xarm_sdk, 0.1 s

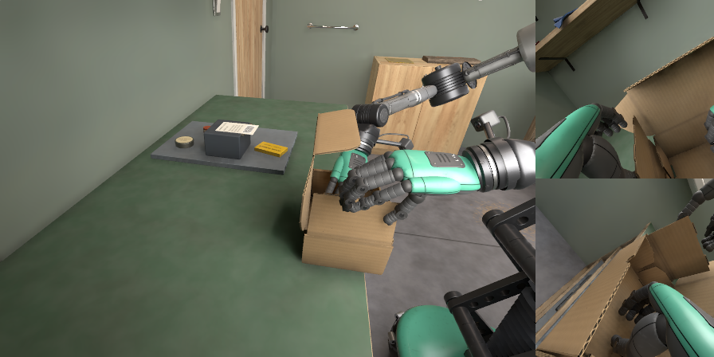R 516 -27 20, 31 -1 -95, 4 100 0, 30, tips 15 25 124, 21 70 126, 4 70 125, -13 70 121, -27 72 110. L 503 148 161, 47 -10 -87, -88 -5 -47, 68, tips 15 -6 125, 21 -89 126, 4 -90 125, -12 -89 122, -27 -91 108. Base. Camera 620 532 425, 9 -85 -51, -99 -11 2
right.set_servo_cartesian([515.9, -27.2, 20.3, -180.0, 18.1, 178.0])
right.set_gripper_position(268)
right.move_thumb(15.5, 24.5, 124.2)
right.move_index(21.3, 70.0, 125.9)
right.move_middle(4.2, 69.6, 124.8)
right.move_ring(-12.7, 69.9, 121.5)
right.move_little(-27.5, 71.7, 109.5)
left.set_servo_cartesian([503.0, 147.6, 161.4, -151.7, -6.6, -90.1])
left.set_gripper_position(606)
left.move_thumb(15.1, -5.9, 124.8)
left.move_index(21.0, -89.2, 125.5)
left.move_middle(3.9, -89.5, 125.4)
left.move_ring(-12.3, -89.4, 121.9)
left.move_little(-27.4, -91.5, 108.4)
base.move(0.0, 0.0, 0.0)

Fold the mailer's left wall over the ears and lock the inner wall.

right.set_servo_cartesian([512.8, -29.2, 5.9, -178.3, 17.4, 178.6])
right.set_gripper_position(307)
right.move_thumb(15.3, 24.4, 124.2)
right.move_index(24.9, 78.0, 127.3)
right.move_middle(4.2, 69.8, 124.9)
right.move_little(-27.3, 72.4, 109.5)
left.set_servo_cartesian([503.2, 146.5, 161.1, -151.9, -6.7, -90.1])
left.set_gripper_position(623)
left.move_thumb(16.1, -4.6, 124.8)
left.move_index(20.9, -89.5, 125.5)
left.move_middle(4.0, -90.1, 125.6)
left.move_ring(-12.2, -89.6, 121.9)
left.move_little(-27.4, -91.6, 108.4)
base.move(0.0, -0.1, 0.0)
